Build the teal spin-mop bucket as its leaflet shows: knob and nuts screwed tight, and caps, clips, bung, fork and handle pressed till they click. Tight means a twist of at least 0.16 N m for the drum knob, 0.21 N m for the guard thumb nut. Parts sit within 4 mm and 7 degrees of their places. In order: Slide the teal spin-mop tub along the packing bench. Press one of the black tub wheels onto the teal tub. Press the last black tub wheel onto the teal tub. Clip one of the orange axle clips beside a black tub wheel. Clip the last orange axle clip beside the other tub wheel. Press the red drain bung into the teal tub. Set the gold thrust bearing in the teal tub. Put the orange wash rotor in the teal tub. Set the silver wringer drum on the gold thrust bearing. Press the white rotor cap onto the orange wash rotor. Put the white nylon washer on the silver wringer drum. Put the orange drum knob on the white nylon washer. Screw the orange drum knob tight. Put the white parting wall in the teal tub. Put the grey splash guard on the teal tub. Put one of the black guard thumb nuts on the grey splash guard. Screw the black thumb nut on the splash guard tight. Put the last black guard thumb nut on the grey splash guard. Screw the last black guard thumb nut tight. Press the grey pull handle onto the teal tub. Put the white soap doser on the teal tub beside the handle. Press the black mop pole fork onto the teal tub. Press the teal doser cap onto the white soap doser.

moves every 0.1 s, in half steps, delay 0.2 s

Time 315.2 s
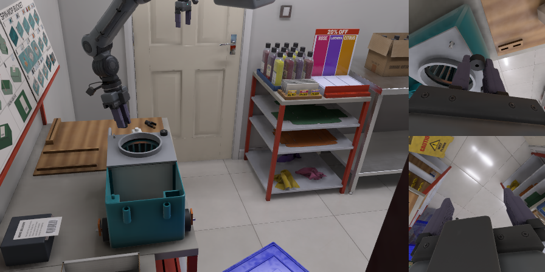C529 R475609766500600500548500588094e542511774 L436652535525597491534500594026e460530515

L495494494500468500500
L495496494500468500500
L495496494500468500500
L495496494500466500500
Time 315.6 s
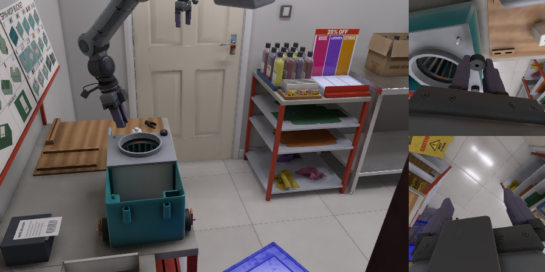C529 R475609766500600500548500588094e542511774 L435651534526596498509500600026e461528515

L495494494500466500500
L495494494500468500500
L495496494501466501500
L493496493501466501500
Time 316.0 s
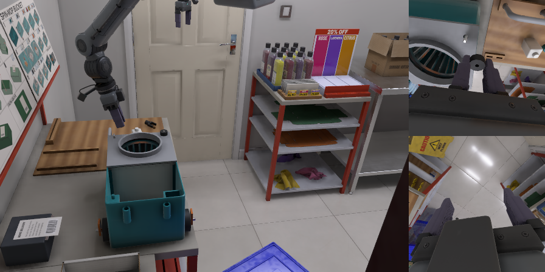C529 R475609766500600500548500588094e542511774 L434650533526596504483500599026e462527514

L495494491500466500500
L495494494500466500500
L495496494500466500500
L493496493500464500500
